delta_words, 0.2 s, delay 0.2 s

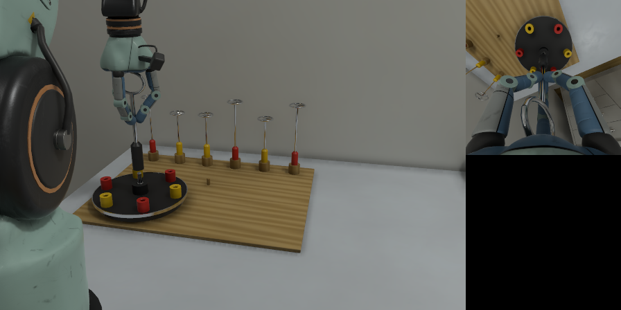R -189 237 773, 0 100 1, -96 0 -27, 3, tips 0 -10 145, 8 4 145, -8 5 145. Base. Camera 423, 0 38 93, 100 1 0

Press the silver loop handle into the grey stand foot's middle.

R down 2 near 3 tipaway 0 close 3t500507496i489494493m511494493 B500500500
